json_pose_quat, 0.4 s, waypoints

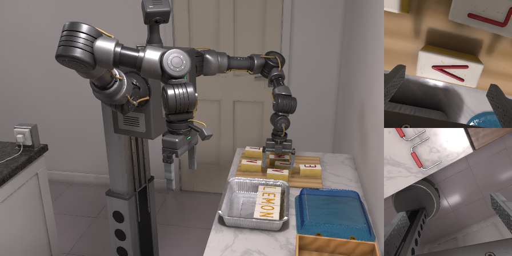R 412 -479 420, 0 0 -100, 0 -100 0, 110. L 441 345 86, 0 0 -100, 97 24 0, 110. Base. Camera 910 -1368 932, -43 83 -35, 89 45 -3
{"right": {"position": [0.412, -0.479, 0.420], "rotation": [0.000, -1.000, 0.000, 0.000], "gripper": 0.110}, "left": {"position": [0.441, 0.345, 0.086], "rotation": [0.001, -0.618, -0.786, 0.002], "gripper": 0.110}, "base": [0.000, 0.000, 0.000]}

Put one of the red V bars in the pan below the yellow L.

{"right": {"position": [0.412, -0.480, 0.419]}, "left": {"position": [0.440, 0.352, 0.086], "rotation": [0.002, -0.617, -0.787, 0.001]}}
